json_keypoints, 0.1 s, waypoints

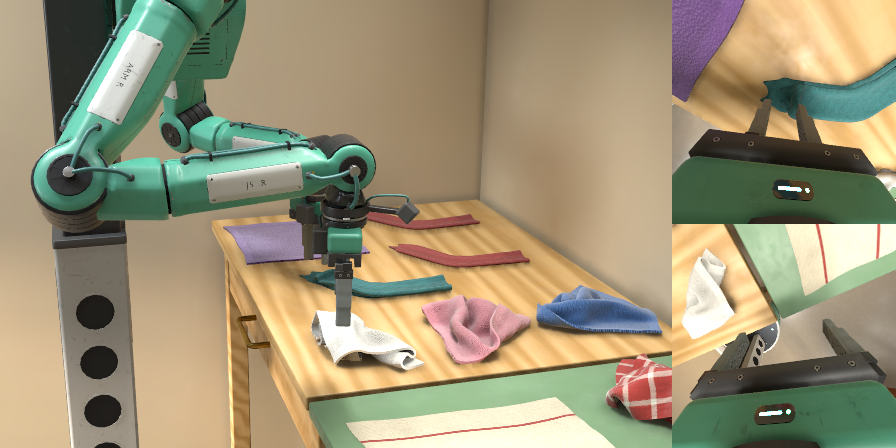R 223 -458 310, -2 1 -100, -25 -97 0, 110. L 320 78 192, 0 -1 -100, 55 -84 1, 37. Base. Camera -136 -1748 846, 25 92 -30, 97 -26 0
{"right": {"points": [225.8, -458.3, 429.5, 239.4, -394.7, 309.5, 206.7, -520.5, 309.6]}, "left": {"points": [319.8, 80.1, 311.9, 335.6, 54.3, 192.3, 304.2, 102.3, 191.6]}, "base": [0.0, 0.0, 0.000]}

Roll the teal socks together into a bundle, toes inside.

{"right": {"points": [225.8, -457.8, 429.7, 239.4, -394.3, 309.7, 206.7, -520.1, 309.8]}, "left": {"points": [317.1, 86.5, 306.2, 332.2, 62.8, 186.4, 302.4, 108.3, 186.0]}, "base": [0.4, -0.1, 0.000]}
